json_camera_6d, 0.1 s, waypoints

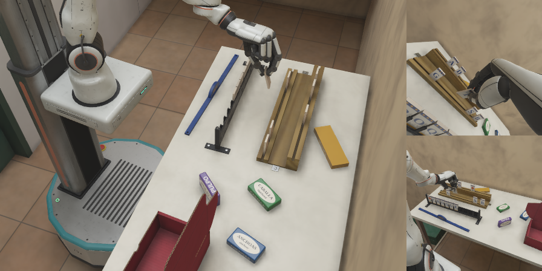R 209 -219 1449, 27 88 38, 91 -10 -41, 2, tips 21 53 176, 34 76 178, 9 77 177, -15 61 79, -31 60 72. Base. Camera 1118, -2 -66 -75
{"arm": {"position": [0.209, -0.219, 1.449], "rotation": [0.328, -0.456, 0.828, 0.906, -0.096, -0.412], "gripper": 0.002, "thumb": [0.021, 0.053, 0.176], "index": [0.034, 0.076, 0.178], "middle": [0.009, 0.077, 0.177], "ring": [-0.015, 0.061, 0.079], "little": [-0.031, 0.060, 0.072]}, "base": [0.000, 0.000, 0.000]}

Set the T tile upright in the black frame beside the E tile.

{"arm": {"position": [0.169, -0.196, 1.430], "rotation": [0.331, -0.446, 0.832, 0.930, 0.006, -0.367], "gripper": 0.000, "thumb": [0.023, 0.067, 0.171], "index": [0.032, 0.069, 0.176], "middle": [0.009, 0.070, 0.174], "ring": [-0.015, 0.062, 0.079], "little": [-0.030, 0.059, 0.073]}, "base": [0.000, -0.001, 0.000]}
